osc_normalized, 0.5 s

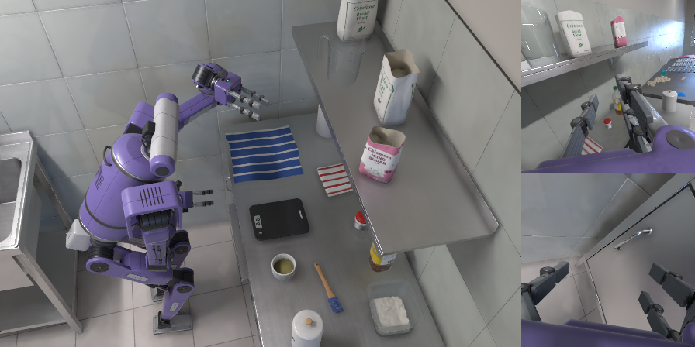R 256 282 556, 68 43 -59, 72 -50 48, 128. L 506 25 1353, 70 -72 -7, -72 -70 0, 40. Camera 286 -1210 2506, 11 63 -77, 98 -19 -1

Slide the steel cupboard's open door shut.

done
